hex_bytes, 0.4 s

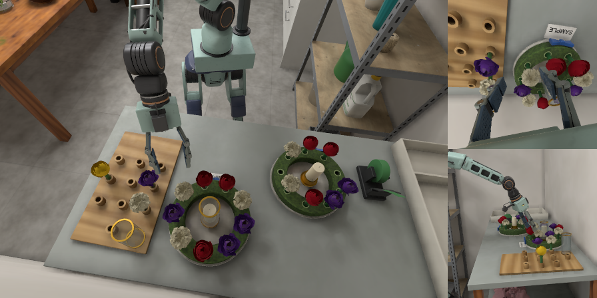R -124 556 294, 11 90 -42, 97 0 26, 73. Base. Camera 716, 4 85 53, 100 -4 0

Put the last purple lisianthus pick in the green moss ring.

8DB4BA81A7FC82C822782800800800
